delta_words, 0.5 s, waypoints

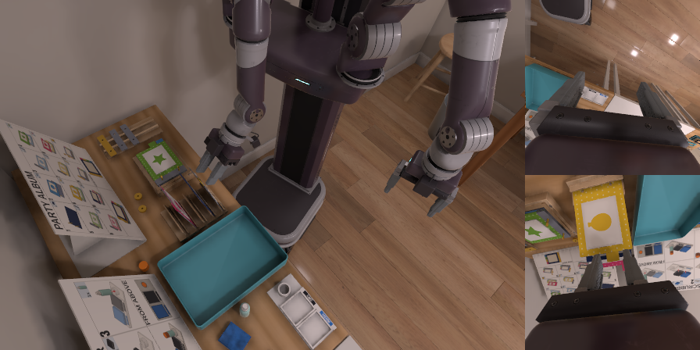R -108 777 507, -50 78 -38, 62 1 -79, 38. L 374 656 382, 0 100 0, 82 0 -57, 94. Base. Camera 1765, 5 83 55, 100 -6 0

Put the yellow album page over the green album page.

R left 8 down 14 near 5 tipaway 0 L right 0 tipaway 0 B500500500
